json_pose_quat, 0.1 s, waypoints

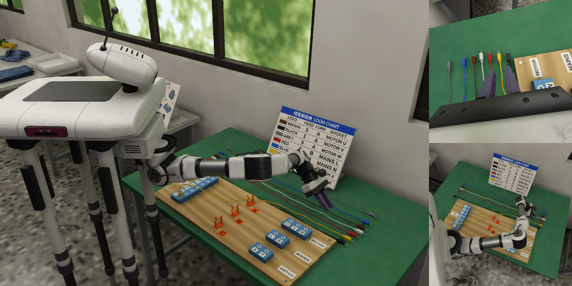R 867 117 120, 54 -45 -71, -61 -79 4, 21. Base. Camera 608 -1119 1080, -13 87 -48, 99 12 -5
{"arm": {"position": [0.867, 0.117, 0.120], "rotation": [0.139, 0.877, -0.293, 0.354], "gripper": 0.021}, "base": [0.000, 0.000, 0.000]}

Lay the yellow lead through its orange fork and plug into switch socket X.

{"arm": {"position": [0.885, 0.107, 0.093], "rotation": [0.129, 0.871, -0.312, 0.356]}, "base": [0.000, 0.000, -0.001]}
